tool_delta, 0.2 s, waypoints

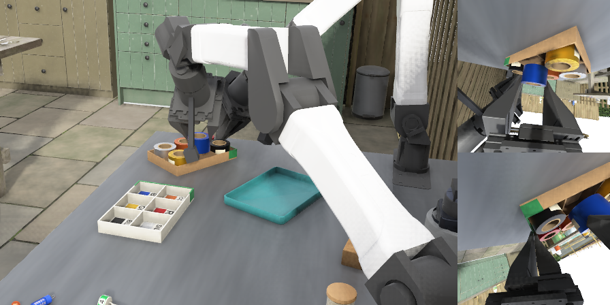R -6 388 1047, -58 76 29, -71 -30 -64, 3. L -49 355 970, 12 70 71, -99 0 16, 44. Camera 414, 1 37 93, 100 -3 0

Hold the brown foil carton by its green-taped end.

R500501500501500500498 L499499502501499500496
